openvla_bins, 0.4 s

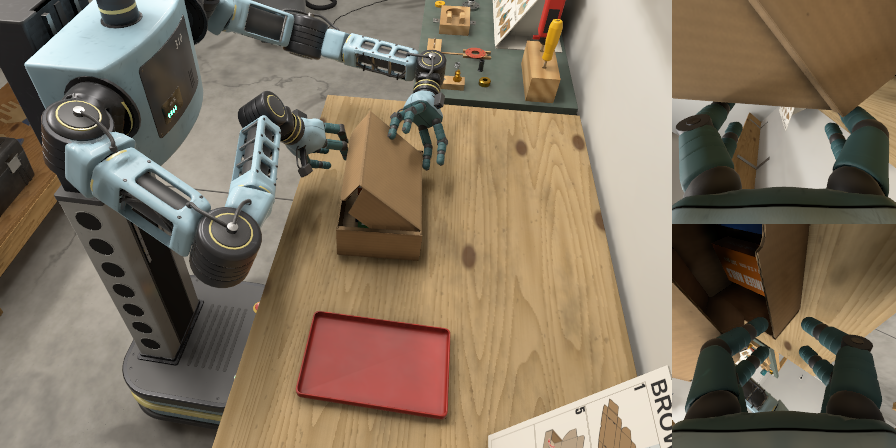R -3 -152 1154, 59 20 78, -80 31 52, 33, tips 19 -24 131, 19 26 131, -19 26 131, -19 -26 131. L 167 -160 1120, -21 85 -48, 69 48 55, 99, tips 18 57 131, 19 -58 131, -19 -58 131, -19 58 131. Base. Camera 1675, -2 -69 -73

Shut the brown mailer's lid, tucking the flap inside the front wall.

131 130 129 128 133 124 89 128 127 128 128 128 128 128 128 128 128 128 128 120 132 131 140 165 111 224 128 127 128 128 128 128 128 129 128 128 127 128 128 128 128
